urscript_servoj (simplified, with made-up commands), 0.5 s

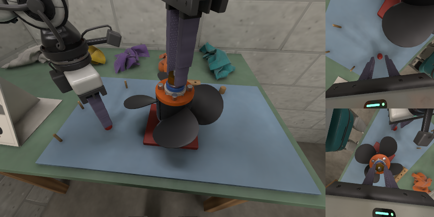R joints 149 10 -121 88 -31 84 127, 387 -29 197, 0 0 -100, 94 35 0, 30. L joints 132 40 -118 116 -62 79 14, 381 168 61, 0 0 -100, -78 -63 0, 39. Torso joints 267. Base. Head 0 48. Camera 149 0 354, 67 0 -74, 0 -100 0
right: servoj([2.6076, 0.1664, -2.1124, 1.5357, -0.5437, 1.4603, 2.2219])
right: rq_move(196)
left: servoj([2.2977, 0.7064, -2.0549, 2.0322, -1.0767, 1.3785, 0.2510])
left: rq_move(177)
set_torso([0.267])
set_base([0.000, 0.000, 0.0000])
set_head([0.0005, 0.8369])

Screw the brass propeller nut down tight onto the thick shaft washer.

right: servoj([2.6279, 0.1537, -2.1401, 1.5367, -0.5163, 1.4489, 2.3428])
right: rq_move(170)
left: servoj([2.2981, 0.7061, -2.0544, 2.0312, -1.0762, 1.3791, 0.2504])
set_base([0.000, 0.000, 0.0002])
set_head([-0.0011, 0.8357])
